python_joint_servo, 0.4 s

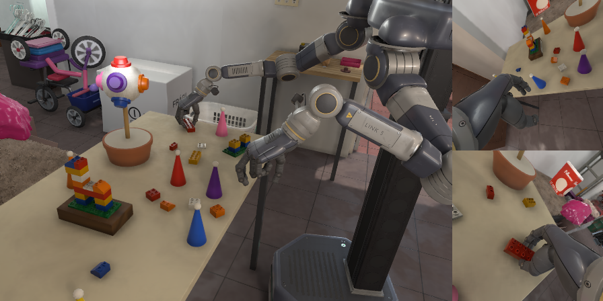R joints 31 56 -61 39 66 -46 -32, 674 -256 770, 0 0 -100, 90 43 0, 26, tips 15 25 124, 24 66 125, 6 66 125, -10 40 62, -21 39 55. L joints 107 61 -83 123 56 -76 20, 373 390 953, 0 0 -100, -98 -17 0, 56, tips 15 -11 124, 24 -82 125, 7 -82 126, -10 -40 66, -22 -39 60. Torso joints 574. Base. Camera 407 1106 1422, 6 -87 -49, -99 -10 5
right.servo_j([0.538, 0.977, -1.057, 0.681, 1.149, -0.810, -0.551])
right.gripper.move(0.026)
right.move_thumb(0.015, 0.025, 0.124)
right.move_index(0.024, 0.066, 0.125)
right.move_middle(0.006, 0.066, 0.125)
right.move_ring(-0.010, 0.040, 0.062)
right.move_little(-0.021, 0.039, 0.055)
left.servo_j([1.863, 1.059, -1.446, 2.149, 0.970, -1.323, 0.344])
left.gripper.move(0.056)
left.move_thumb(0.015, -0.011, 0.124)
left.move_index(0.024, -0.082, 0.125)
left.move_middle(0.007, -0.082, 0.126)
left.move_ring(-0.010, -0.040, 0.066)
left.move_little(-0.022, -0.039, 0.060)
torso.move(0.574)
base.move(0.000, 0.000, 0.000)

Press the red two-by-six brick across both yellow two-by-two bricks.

right.servo_j([0.608, 0.972, -1.103, 0.897, 0.998, -0.883, -0.281])
right.gripper.move(0.011)
right.move_thumb(0.017, 0.045, 0.119)
right.move_index(0.023, 0.055, 0.122)
right.move_middle(0.006, 0.055, 0.121)
right.move_ring(-0.010, 0.041, 0.058)
right.move_little(-0.021, 0.040, 0.053)
left.servo_j([1.864, 1.059, -1.446, 2.149, 0.970, -1.323, 0.344])
left.move_ring(-0.010, -0.040, 0.065)
